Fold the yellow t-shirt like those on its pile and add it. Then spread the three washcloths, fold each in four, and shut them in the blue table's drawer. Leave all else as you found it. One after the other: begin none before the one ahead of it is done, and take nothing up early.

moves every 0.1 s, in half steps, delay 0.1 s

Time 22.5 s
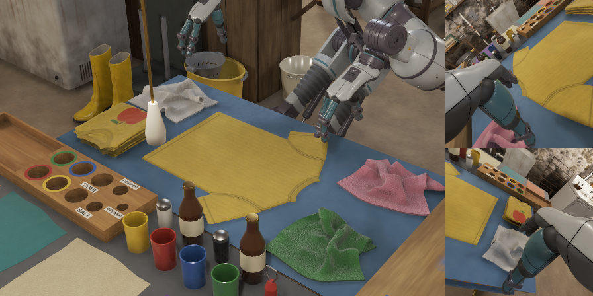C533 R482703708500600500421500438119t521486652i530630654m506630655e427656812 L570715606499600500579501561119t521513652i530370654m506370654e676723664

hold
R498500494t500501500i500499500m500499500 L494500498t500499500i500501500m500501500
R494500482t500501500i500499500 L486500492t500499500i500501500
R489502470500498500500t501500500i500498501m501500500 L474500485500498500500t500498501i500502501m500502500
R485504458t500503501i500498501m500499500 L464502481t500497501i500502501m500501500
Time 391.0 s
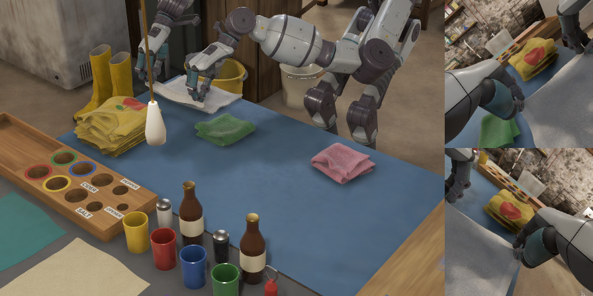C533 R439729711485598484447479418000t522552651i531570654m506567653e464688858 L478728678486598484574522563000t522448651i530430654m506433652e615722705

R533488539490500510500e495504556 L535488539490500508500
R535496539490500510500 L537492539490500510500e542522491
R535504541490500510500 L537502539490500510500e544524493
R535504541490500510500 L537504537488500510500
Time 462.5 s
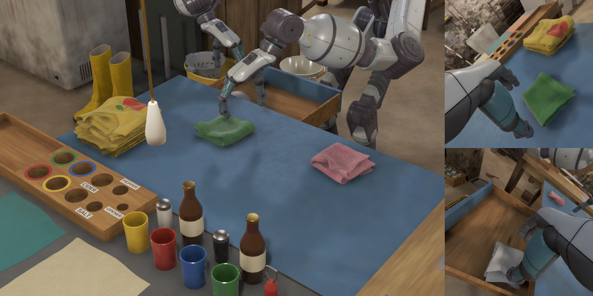C533 R499738742500600499574499433079t521508653i530607655m506607655e470714863 L508721643498600497589503545102t521502654i530380655m506380654e630711695

R477488530502502500500e493484530 L490506508498528502500t500488501i500508501m500504500
R475488531 L490504506498528502500t500499500i500499499m500502500
R473488533500502500500 L490504506496530502500t500500499i500501499m500503500
R473490535500504500500 L490506506496530500500t500501499i500498499m500501500
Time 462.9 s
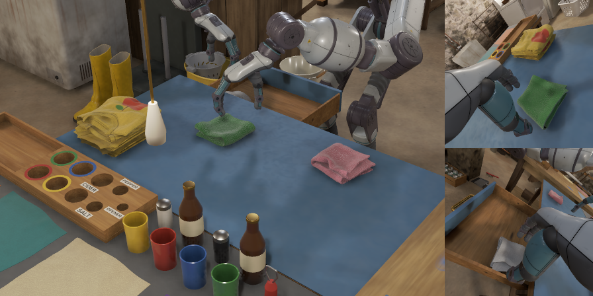C533 R493735749500600500573500432079t521508653i530607655m506607655e468711872 L505722644495600495597506522094t521498654i530384655m506384654e628711696

R471490535 L490506508496528500500t500491501i500505501m500504500
R471492537502504500500 L490504506496528500500t500499500i500503500m500502500
R471492539500504500500 L490504506496528500500t500496500i500504500
R469492541500504500500 L490502506498528500500t500503499i500498499m500501500
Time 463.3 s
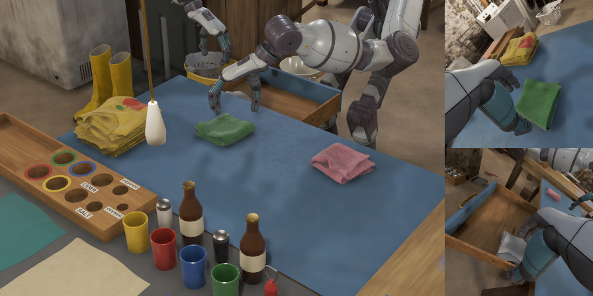C533 R487733757500600500571500430079t521508653i530607655m506607655e468709880 L503723646494600493600506500086t521494654i530388655m506387654e625710696

R469492543500504500500 L490502508498528500500t500500499i500501500m500503500
R467492543e499480544 L490504506496528500500t500499500i500502500m500501500
R467492541502504500500 L490508506496528500500t500492501i500507501m500503500
R469492539502504500500 L490506506496528500500t500498500i500502500
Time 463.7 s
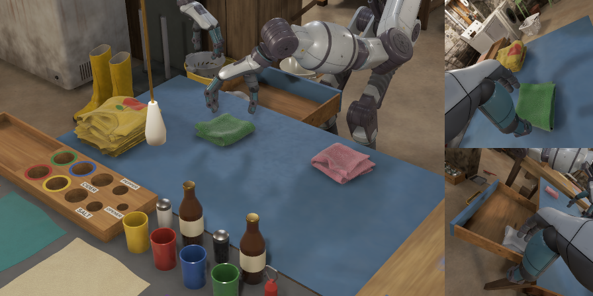C533 R480732766500600500569500428079t521508653i530607655m506607655e468705890 L501724647492599491598506479082t522492653i530390655m506389654e620707698

R471494539500504500500 L492506506496528500500t500496500i500502500
R471494539500504500500 L492506506496528498500t500490500i500505500m500504500
R475494537500504500500 L492506506496528498500t500499500i500502500m500503500
R477494534500504500500 L492508506496528500500t500499500m500501500
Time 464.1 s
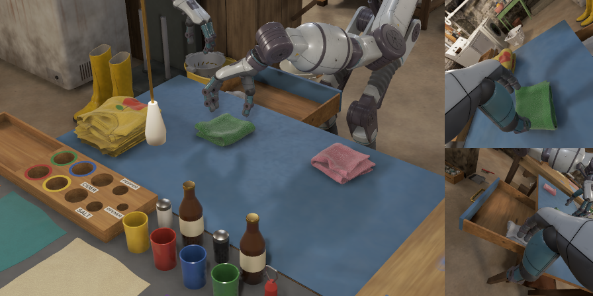C533 R473730774500600500567500426079t521508653i530607655m506607655e469703898 L499725648490599490591505458070t522484654i530395655m506393654e614704699

R479494530 L492510504496528500500t500504500i500500499m500501500
R481492526502504500500 L492514504496528498500t500501500
R483494524502504500500 L492518502494528498500t500495500i500503500m500502500
R486494520500504500500 L492524504494526498500t500501500m500503500
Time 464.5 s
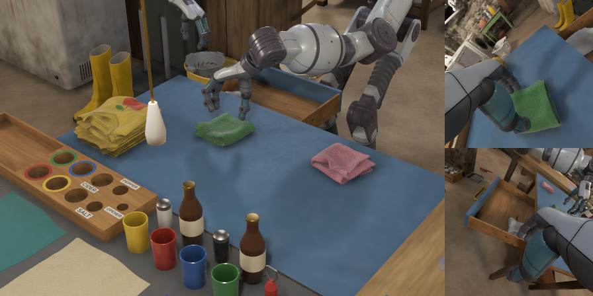C533 R470729779500600500565500424079t521508653i530607655m506607655e469701902 L497728649488599489581503442073t521487654i530395654m506393655e609701701

R488496516500504500500 L494526502496524498500t500498500i500503501m500501500
R494496512 L494524502498520498500t500502500i500501500m500502500
R496498508500502500500 L496516500498514498500
L498508502i500499500
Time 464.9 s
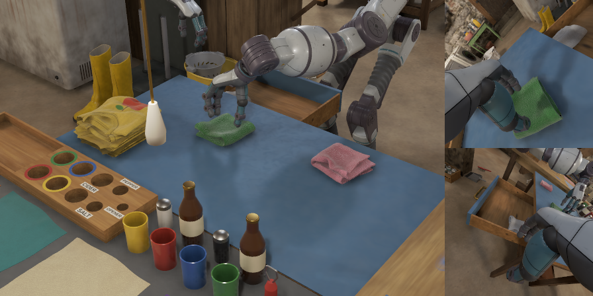C533 R467728783500600500563500422079t521508653i530607655m506607655e470700906 L495733650487599489570501428069t521486654i530398655m506396655e601696704

R498500502
hold
hold
L500512498498502500500t500502500i500499500m500499500
